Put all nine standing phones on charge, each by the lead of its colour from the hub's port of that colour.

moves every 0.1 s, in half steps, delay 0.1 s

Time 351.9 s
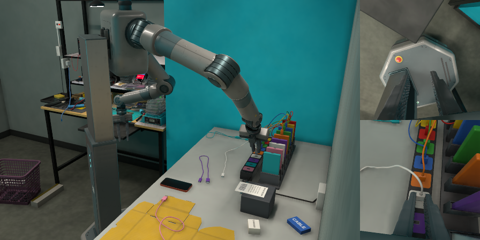C520 R597673623524583550590500456016e540557545 L411715749506597477597500526040e481618739

R498514501
R498516501
R498520501
R496526501
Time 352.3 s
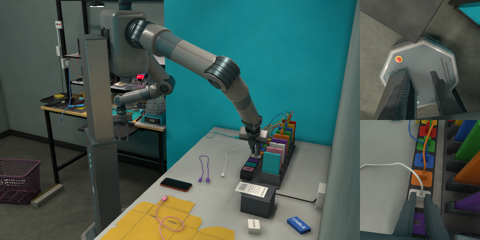C520 R597676623524583550590500456016e540559546 L411715749506597477597500526040e481618739

R496530501
hold
R494526499
R494524499
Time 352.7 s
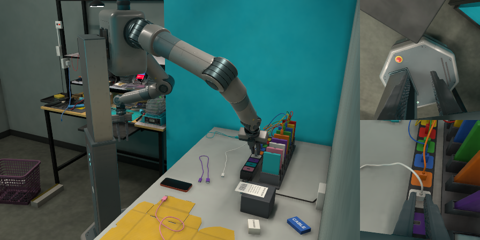C520 R597676623526582552590499456016e540560546 L411715749506597477597500526040e481618739

R494522499
hold
R494522499
hold
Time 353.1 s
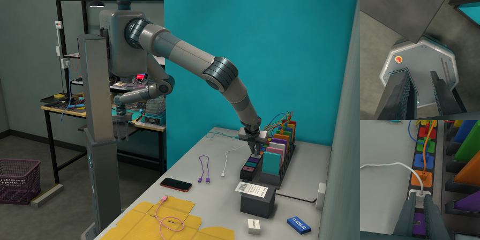C520 R597676623526582552590499456016e540560546 L411715749506597477597500526040e482618739

hold
R494504499
R494488499
R494480499495500503500
R494476499
hold
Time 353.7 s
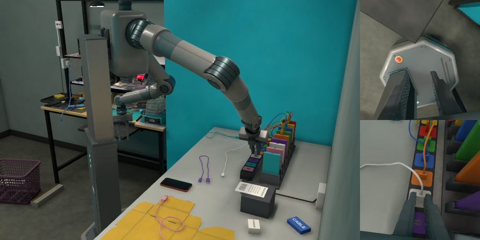C520 R597675623524583550590500456016e540558545 L412715749506597477597500526040e482618739

hold
hold
hold
hold
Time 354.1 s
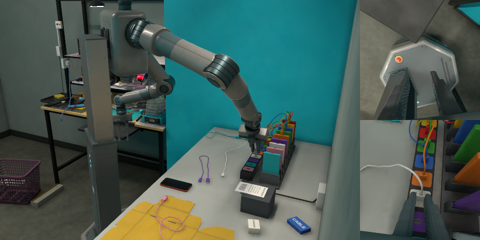C520 R597673623525583550590500456016e540557544 L411715749506597477597500526040e481618739

hold
hold
hold
R497500503
R499506504
